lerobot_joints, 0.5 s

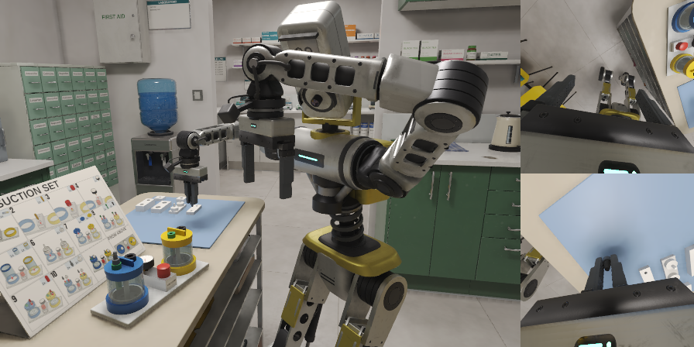R joints 81 106 -82 126 -89 88 -10, 266 -433 112, 0 0 -100, 50 -86 0, 14. L joints 140 44 -108 106 128 -98 59, 360 182 333, 0 0 -100, 0 -100 0, 110. Torso joints 424. Base. Camera 715 728 520, -51 -82 -25, -85 53 -1
{"right_j1.pos": 81.4, "right_j2.pos": 105.7, "right_j3.pos": -82.4, "right_j4.pos": 126.1, "right_j5.pos": -88.8, "right_j6.pos": 88.2, "right_j7.pos": -9.7, "right_grip.pos": 13, "left_j1.pos": 140.1, "left_j2.pos": 44.2, "left_j3.pos": -108.2, "left_j4.pos": 105.9, "left_j5.pos": 128.3, "left_j6.pos": -98.3, "left_j7.pos": 58.8, "left_grip.pos": 100, "t1.pos": 424.1, "forward.pos": 0.0, "left.pos": 0.0, "turn_left.pos": 0.0}

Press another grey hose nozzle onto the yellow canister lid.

{"right_j1.pos": 82.8, "right_j2.pos": 81.5, "right_j3.pos": -74.9, "right_j4.pos": 128.2, "right_j5.pos": -85.7, "right_j6.pos": 97.1, "right_j7.pos": 16.7, "right_grip.pos": 0, "left_j1.pos": 140.1, "left_j2.pos": 44.2, "left_j3.pos": -108.2, "left_j4.pos": 105.9, "left_j5.pos": 128.3, "left_j6.pos": -98.3, "left_j7.pos": 58.8, "left_grip.pos": 100, "t1.pos": 424.1, "forward.pos": 0.1, "left.pos": 0.0, "turn_left.pos": 0.0}
